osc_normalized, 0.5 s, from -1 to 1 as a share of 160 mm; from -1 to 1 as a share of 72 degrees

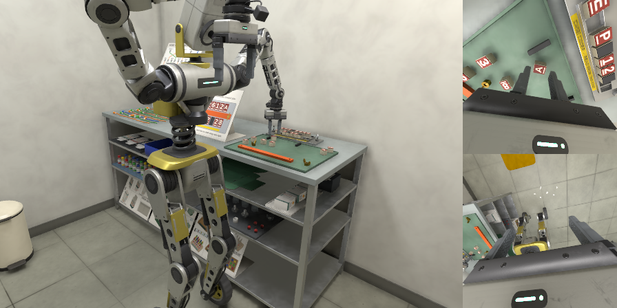R 364 -173 1268, 0 0 -100, 0 -100 0, 110. L 27 587 909, 0 0 -100, 68 74 0, 37. Base. Camera 839 -754 1326, -60 73 -34, 76 64 2

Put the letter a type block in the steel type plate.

[0.000, 0.000, 0.000, 0.000, 0.000, 0.000, -1.00, -0.007, -0.001, -0.135, 0.000, 0.000, 0.000, 0.33, 0.000, 0.000, 0.000]
